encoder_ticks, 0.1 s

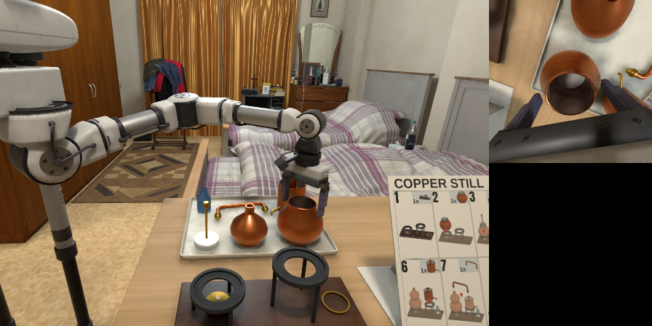R joints -54 100 93 80 80 89 109, 818 141 109, 1 1 -100, -71 71 0, 106. Torso joints 633. Base. Camera 667 -556 477, -1 94 -34, 100 3 3
1434,3183,3104,2961,2963,3058,3290,106,633,0,0,2048

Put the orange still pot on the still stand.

1435,3183,3103,2959,2962,3060,3290,66,633,0,0,2048
